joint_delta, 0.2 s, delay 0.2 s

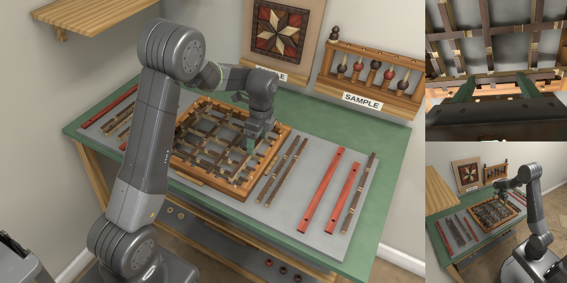R joints 2 39 81 0 62 -92, 573 -85 899, -2 0 -100, 100 0 -2, 78. Torso joints 395. Base. Camera -165 -384 1661, 61 39 -69, 53 -85 -1

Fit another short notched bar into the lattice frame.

R502504498502500496490 B500500500
